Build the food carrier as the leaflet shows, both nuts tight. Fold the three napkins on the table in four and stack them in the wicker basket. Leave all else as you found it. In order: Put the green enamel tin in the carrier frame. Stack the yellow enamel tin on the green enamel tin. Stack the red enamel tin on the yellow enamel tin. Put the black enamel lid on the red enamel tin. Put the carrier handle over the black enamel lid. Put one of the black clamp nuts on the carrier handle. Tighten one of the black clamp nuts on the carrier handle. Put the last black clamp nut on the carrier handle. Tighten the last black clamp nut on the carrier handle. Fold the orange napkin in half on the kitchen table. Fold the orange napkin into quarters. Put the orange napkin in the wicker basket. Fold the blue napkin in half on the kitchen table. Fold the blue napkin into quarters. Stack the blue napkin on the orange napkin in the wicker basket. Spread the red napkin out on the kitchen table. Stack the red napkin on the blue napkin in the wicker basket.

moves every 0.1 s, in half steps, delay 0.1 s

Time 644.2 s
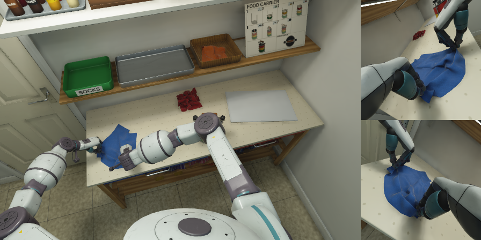C555 R413799388499600504466496594000t519547655i527560654m506560653e528699376 L362798402505600506436507424000t516449653i529443653m504436656e348707278

R506472498 L501472491
R512452498504500499500e514466510 L501454485503496501500
R518440498504500499500e517456511 L505444479503494503500
R520434497503500497500e519454510 L504436475503492503500
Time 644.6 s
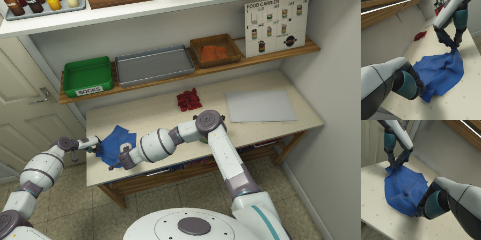C555 R415792388500600506466494594000t519547655i527560654m506560653e530695377 L362792400504600507437507422000t516449653i529443653m504436656e346704274

R520434497503500497500e518454508 L506434476503492501500
R521440494503498497500e522456507 L508440474503492501500
R522440496503494497500e529456509 L509440473500490500500
R522438496501492497500e533454509 L511440471500488500500
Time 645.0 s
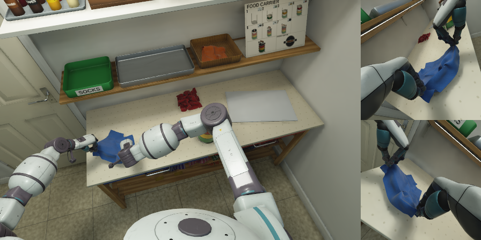C555 R420778387501600509465492593000t519547655i527560654m506560653e534686379 L363778395501600509442508419000t516449653i529443653m504436656e341696264

R523442494499490498500e537456508 L513442470500486500500
R524440496498490501500e541456507 L515440471500486500500
R524440496498490501500e542456504 L519440470499486498500
R528446494497490499500e541460502 L520444467499486498500
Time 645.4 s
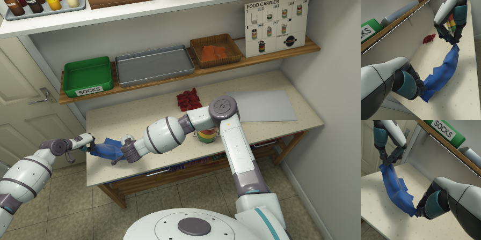C555 R425765386500600509458492591000t519547655i527560654m506560653e542676380 L366765389500600509451508413000t516449653i529443653m504435656e338688255

R526444495500488500500e543460502 L520444467500486500500
R524446491500488500500e542464500 L521448465500486500500
R528450488499490498500e542466500 L524450461497486499500
R528450488497490499500e542464498 L526450461499486498500
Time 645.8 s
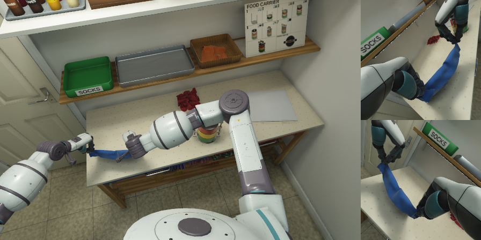C555 R430753384500600509451492587000t519547655i527560654m506560653e551668381 L371754381500600509460508409000t516449653i529443653m504435656e336683246

R529456487498490501500e544468497 L527454458500486500500
R532458482500490500500 L529458456500488500500
R533458480500490500500 L531458455500488500500
R532462478499492498500 L532464452498488501500
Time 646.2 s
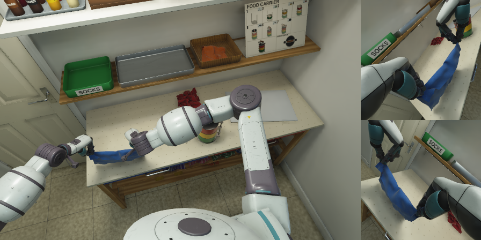C555 R437744381499600509444491583000t519547655i527560654m506560653e560661380 L377744372499600509469509405000t516449653i529444653m504435656e335679236

R531466474499492498500 L534466454498490501500
R532468471498492501500e540474492 L534466454499490498500
R533472469498492501500e540474492 L534470452499490498500
R535472468499492498500 L535472449500490500500
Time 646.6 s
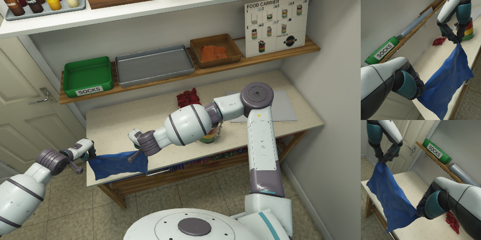C555 R444736375498600509440491579000t519547655i527559653m506560653e569656379 L384737362499600509477508403000t516449653i529444653m504435656e335678228

R533476467499492498500 L537476450498492501500
R527480473500492500500 L533480461498494501500
R519488481 L521488471499494498500
R509496490497498499500 L512496485
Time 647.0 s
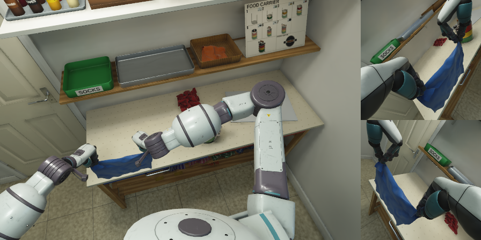C555 R450732369497600509435491576000t518547655i527559653m506560653e576653377 L391732353497600509483508402000t516449653i529444653m504435656e336677221

hold
L498502501498500501500
hold
hold
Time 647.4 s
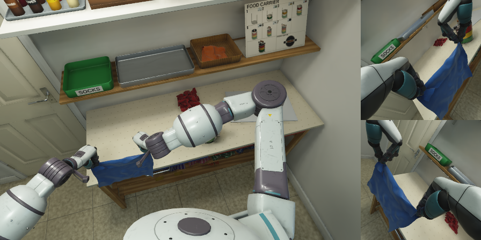C555 R451732368498600508435492575000t518547655i527559653m506560653e578653377 L392732351498600508484508402000t516449653i529444653m504435656e336677219

hold
hold
hold
R500500500
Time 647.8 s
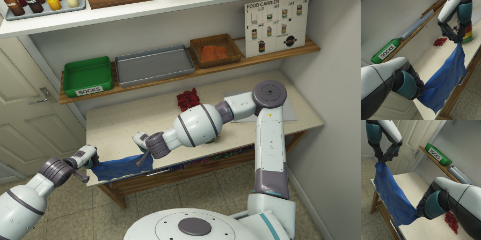C555 R451731368498600508435492576000t518547655i527559653m506560653e578652377 L392732351498600508484508402000t516449653i529444653m504435656e336677219

hold
hold
hold
hold
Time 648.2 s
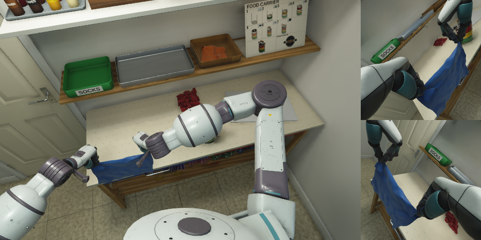C555 R451731368498600508435492576000t518547655i527559653m506560653e578652377 L392732351498600508484508402000t516449653i529444653m504435656e336677219

hold
hold
hold
hold
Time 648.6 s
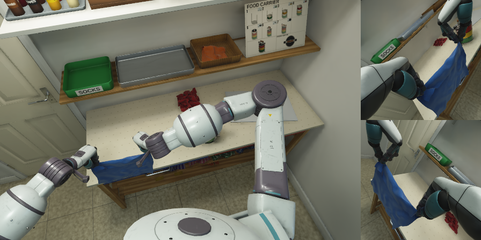C555 R451731368498600508435492576000t518547655i527559653m506560653e578652377 L392732351498600508484508402000t516449653i529444653m504435656e336677219

hold
hold
hold
R500504500 L496502499
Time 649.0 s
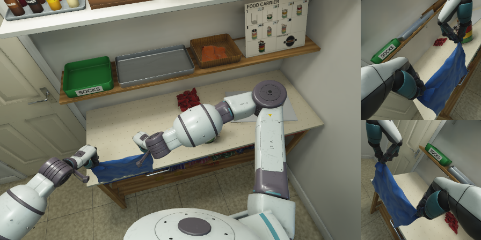C555 R451731368498600508435492576000t518547655i527559653m506560653e578652377 L392732351498600508484508402000t516449653i529444653m504435656e336677219

R502506499 L490506497
R504510499 L485512495
R504512499 L480514492
R504514501 L478516491
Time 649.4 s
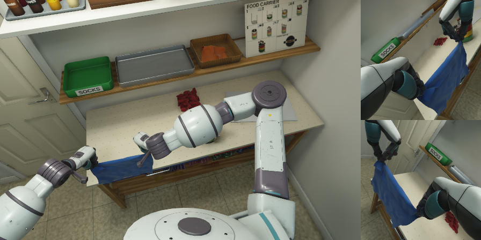C555 R451733368498600508435492576000t518547655i527559653m506560653e578653377 L391733351498600508484508402000t516449653i529444653m504435656e336677218

R504512501e502502499 L478516493
R504510501e502498499 L483514495
R504508499 L488508496
R502506499
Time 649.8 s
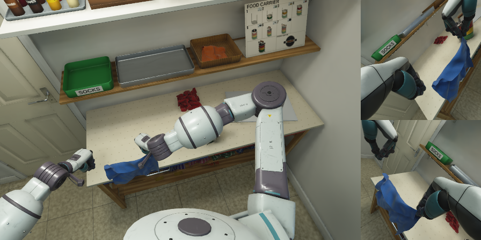C555 R452735368498600508435492576000t518547655i527559653m506560653e578654377 L386737349498600508484508402000t515448653i529444653m504438655e337678215

L498500501
L500500500t506500501i501492502m501498499
hold
hold
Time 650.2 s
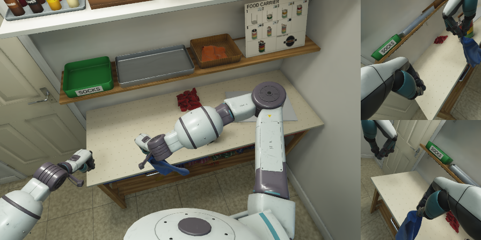C555 R452736368498600508435492576000t518547655i527559653m506560653e578655377 L386737349498600508484508402000t515448653i529442653m505437655e337678214

Lt505497499i500499500m501502499
Lt504494498i500503499m501503499
Lt503496499i500503499
Lt503498500i500501500m500501500
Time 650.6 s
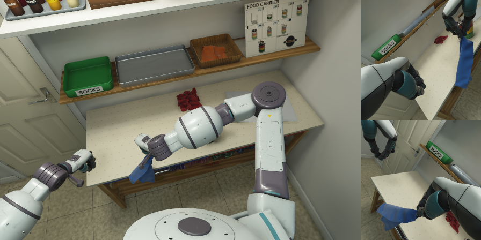C555 R452736368498600508435492576000t518547655i527559653m506560653e578655378 L386737349498600508484508402000t518448653i530436654m506435655e337678214

Lt503499500i500499500
Lm500501499
Lt502499499m500501499
hold
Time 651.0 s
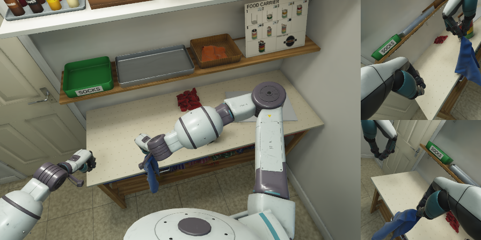C555 R452736368498600508435492576000t518547655i527559653m506560653e578655378 L386737349498600508484508402000t519449653i530435655m506435655e337678214

Lt502498499i500501499
Lt502496499i500502499m500502499
hold
Li500502500
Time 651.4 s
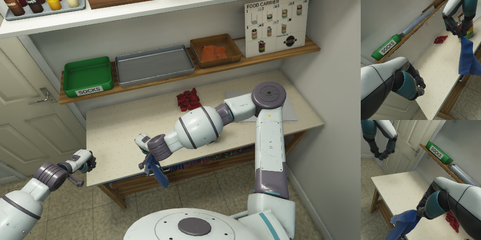C555 R452736368498600508435492575000t518547655i527559653m506560653e578655378 L386737349498600508484508402000t519448653i530436654m506435655e337678214

hold
hold
Lt502497499
hold
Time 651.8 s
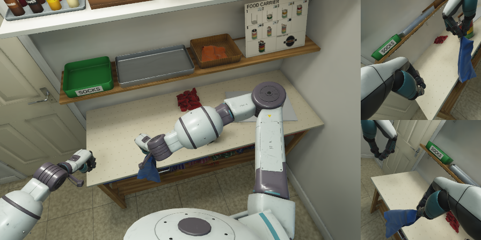C555 R452736368498600508435492575000t518547655i527559653m506560653e578655378 L386737349498600508484508402000t519448653i530436655m506436654e337678214

hold
hold
hold
hold
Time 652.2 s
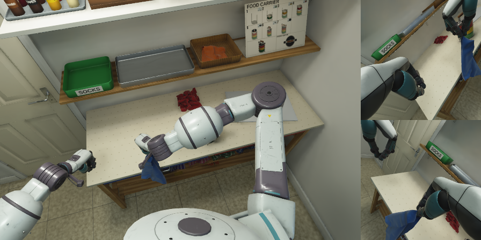C555 R452736368498600508435492576000t518547655i527559653m506560653e578655378 L386737349498600508484508402000t519449653i530436655m506436654e337678214

hold
hold
hold
hold
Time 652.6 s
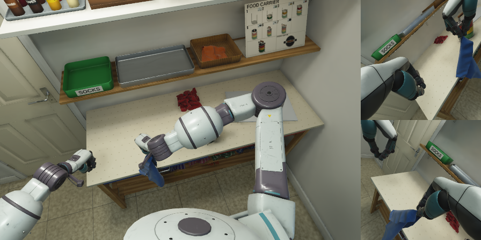C555 R452736368498600508435492576000t518547655i527559653m506560653e578655378 L386737349498600508484508402000t519449653i530436655m506436654e337678214

hold
hold
hold
hold
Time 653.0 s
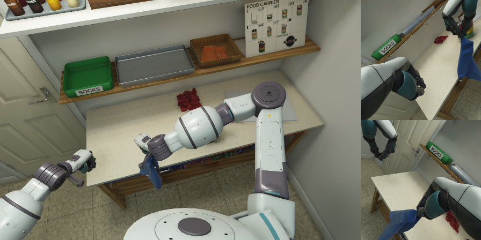C555 R452736368498600508435492576000t518547655i527559653m506560653e578655378 L386737349498600508484508402000t519449653i530436655m506436654e337678214

Lt502497499i500501499
hold
hold
Li500501500
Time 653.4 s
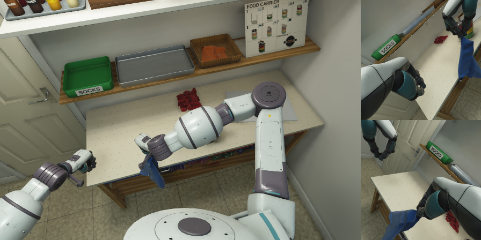C555 R452736368498600508435492576000t518547655i527559653m506560653e578655378 L386737349498600508484508402000t519449652i531436654m506436654e337678214

hold
hold
hold
hold
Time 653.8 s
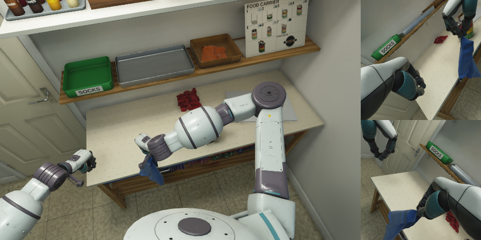C555 R452736368498600508435492576000t518547655i527559653m506560653e578655378 L386737349498600508484508402000t519449652i531436655m506436654e337678214

hold
hold
hold
hold
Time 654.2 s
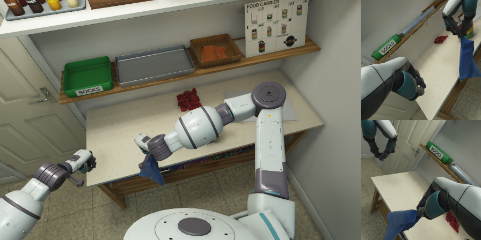C555 R452736368498600508435492576000t518547655i527559653m506560653e578655378 L386737349498600508484508402000t519449652i531436655m506436654e337678214

hold
hold
hold
hold
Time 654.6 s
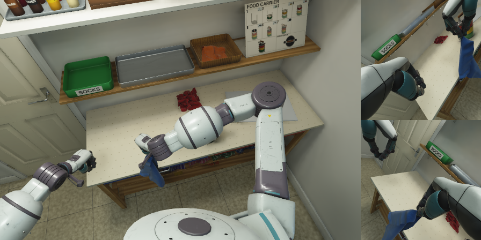C555 R452736368498600508435492576000t518547655i527559653m506560653e578655378 L386737349498600508484508402000t519449652i531436655m506436654e337678214

hold
hold
hold
hold
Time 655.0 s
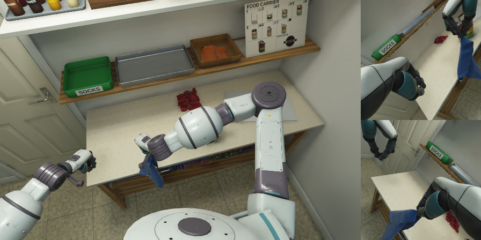C555 R452736368498600508435492576000t518547655i527559653m506560653e578655378 L386737349498600508484508402000t519449652i531436655m506436654e337678214

hold
hold
hold
hold
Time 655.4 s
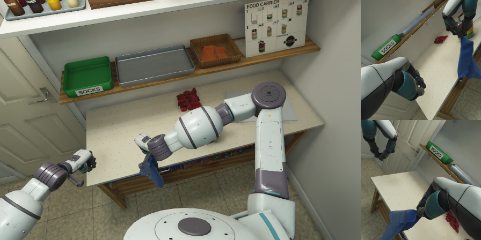C555 R452736368498600508435492576000t518547655i527559653m506560653e578655378 L386737349498600508484508402000t519449652i531436655m506436654e337678214

hold
hold
hold
hold
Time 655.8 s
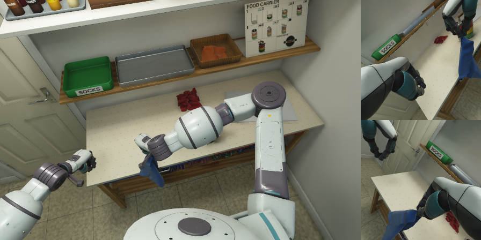C555 R452736368498600508435492576000t518547655i527559653m506560653e578655378 L386737349498600508484508402000t519449652i531436655m506436654e337678214

hold
hold
hold
hold
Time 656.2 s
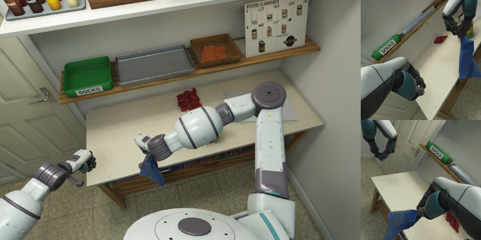C555 R452736368498600508435492576000t518547655i527559653m506560653e578655378 L386737349498600508484508402000t519449652i531436655m506436654e337678214

hold
hold
R500490500 L499500503500502500500t502500500i500499500m500499500
R500478500501500502500 L497500503502502499500t502513502i501488502m500492501
R499464503 L494502506502504499500t502528502i501476502m499468504
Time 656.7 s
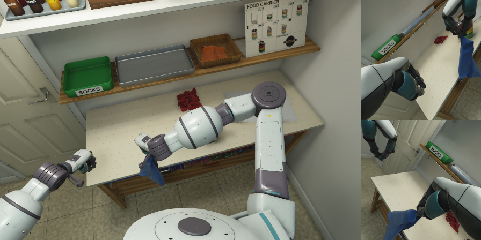C555 R452735368498600508435492575000t518547655i527559653m506560653e578654377 L385737349498600508484508402000t519449652i531436655m506436654e337678214

R499458504499500503500 L494502506502504499500t501531501i499464501m500467500
R496452508499500504500e514472491 L493502509501504497500t500524499i499474499
R497452510 L493502509501504497500i498487498
R495452510499500503500 L495502508502504499500
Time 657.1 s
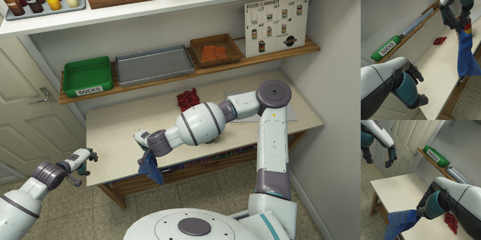C555 R452728369496600508435491576000t518547655i527559653m506560653e581650376 L384737350499600510481509402048t521475654i531407657m505406656e337678214

R495454510499500503500 L493502509502504499500
R494454513501500504500 L493502511504504499500
R493454515e505474492 L495502510503504497500
R492456518501500502500e501472491 L495502508501504497500
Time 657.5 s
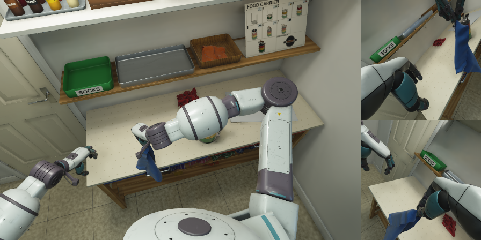C555 R451716371493599508435489575000t518547655i527559653m506560653e583646374 L383737353500599512478511403062t521483653i529401655m506401655e337678215

R490454519503500501500 L493500509502504499500
R488460521503500501500 L493502509502506499500
R486462526 L495502508
R484472531501500502500 L493502509504504499500
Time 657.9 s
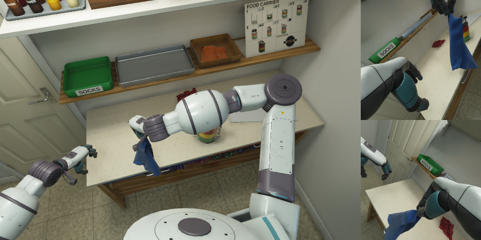C555 R449707375492599510435488575000t518547655i527559653m506560653e583641373 L382738355502599513475513404062t521483653i529401655m506401655e337678216

R482480538e494494500 L493502509504504499500
R481486541503500501500e490496502 L493502509501504497500
R479490542e488498502 L495502508501504497500
R477494542e485504505 L493502509502504499500
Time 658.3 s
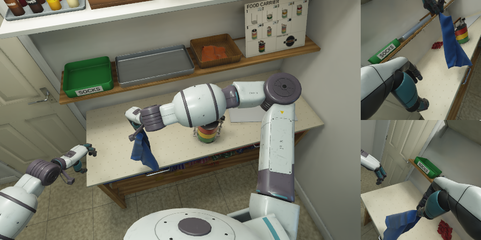C555 R445703382492599510435487575000t518547655i527559653m506560653e581639373 L380738356503599514473515405062t521483653i529401655m506401655e336678217

R478496544e485504505 L493502509504504499500
R480500543e483508506 L495504508501506497500
R481496541e484504504 L493500509501504497500
R484498533e491504503 L495502508502504499500
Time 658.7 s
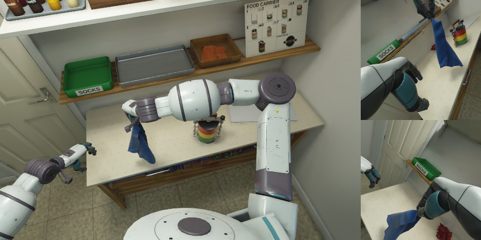C555 R441702391492599511435487575000t518547655i527559653m506560653e577640374 L379739358505599516470516406062t521483653i529401655m506401655e336679217

R488500526e491504503 L498504505
R495500515 L499500503
hold
hold
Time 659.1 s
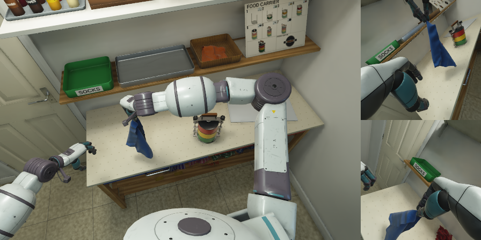C555 R437701397492599511435486575000t518547655i527559653m506560653e575641375 L378739360506599516468517407062t521483653i529401655m506401655e336679219

hold
hold
L500502500
hold
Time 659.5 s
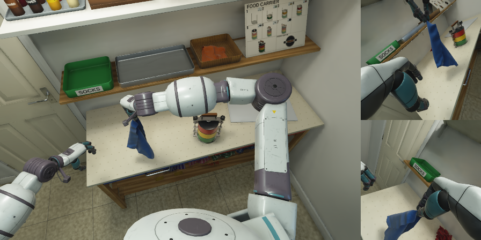C555 R437701397491599511435486575000t518547655i527559653m506560653e575641375 L378739360506599516468517407062t521483653i529401655m506401655e336679218

hold
hold
hold
hold
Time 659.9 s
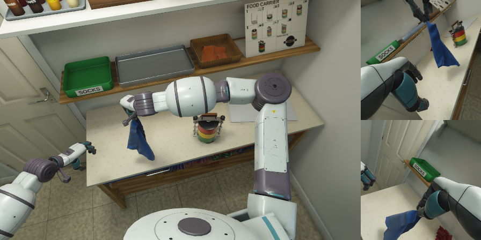C555 R437701397491599511435486575000t518547655i527559653m506560653e575641375 L378739360506599516468517407062t521483653i529401655m506401655e336679218

hold
hold
hold
hold
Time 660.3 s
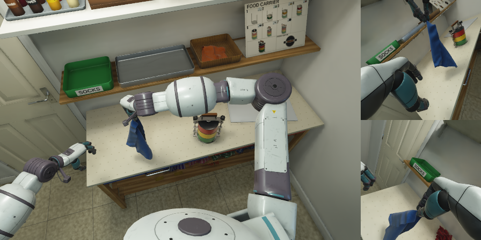C555 R437701397491599511436486575000t518547655i527559653m506560653e575641375 L378739360506599516468517407062t521483653i529401655m506401655e336679218

hold
hold
hold
hold
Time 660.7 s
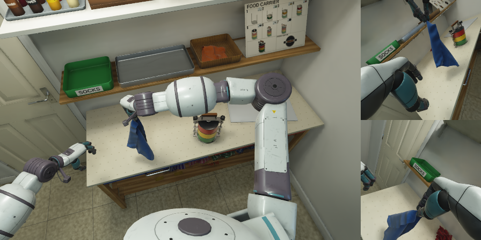C555 R437701397491599511436486575000t518547655i527559653m506560653e575641375 L378739360506599516468517407062t521483653i529401655m506401655e336679218

hold
hold
hold
hold
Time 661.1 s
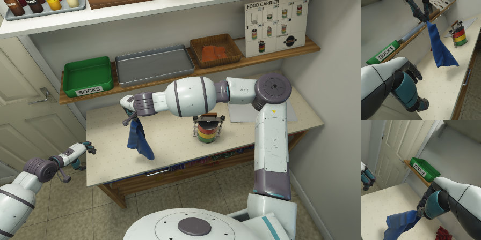C555 R437701397491599511436486575000t518547655i527559653m506560653e575641375 L378739360506599516468517407062t521483653i529401655m506401655e336679218

hold
hold
hold
hold
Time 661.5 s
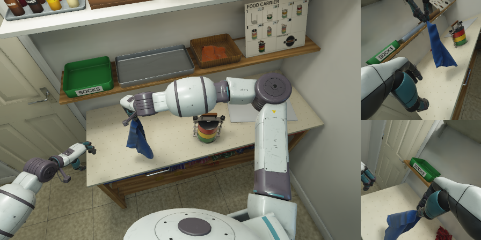C555 R437701397491599511436486575000t518547655i527559653m506560653e575641375 L378739360506599516468517407062t521483653i529401655m506401655e336679218

hold
hold
hold
hold
